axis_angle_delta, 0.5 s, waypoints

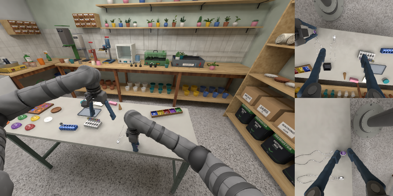R 433 155 18, 0 0 -100, -99 -13 0, 26. L 474 360 210, 0 0 -100, 0 100 0, 124. Camera 106 17 626, 81 16 -56, 19 -98 0

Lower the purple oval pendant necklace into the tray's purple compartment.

right position: 0.7 -0.1 -0.7; rotation: 0.08 0.60 -0.80 0.6; gripper: 0.0
left position: 0.0 0.0 0.0
